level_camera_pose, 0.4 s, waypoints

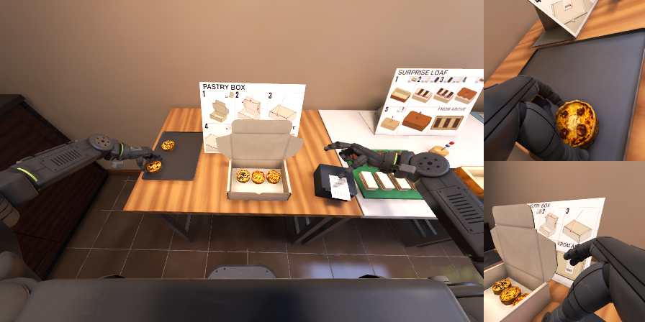R 300 417 315, -78 62 -4, -25 -26 93, 81, tips 13 -11 103, 20 89 104, 5 90 105, -8 34 56, -18 33 50. L -382 565 407, 11 99 -9, -66 0 -75, 41, tips 13 -3 105, 13 -76 106, 5 -36 62, -8 -34 56, -18 -33 50. Base. Head 0 53. Camera 587, 0 80 61, 100 0 0
R575604329422562496475474593081t500500500i500500500m500500500r500500500l500500500 L404641352511599491434500425041t500500500i500500500m500500500r500500500l500500500 B500500500 E500500

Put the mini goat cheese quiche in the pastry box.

L404641352511599491434500425019t501484499i501516499m500500497r500500497l500500498
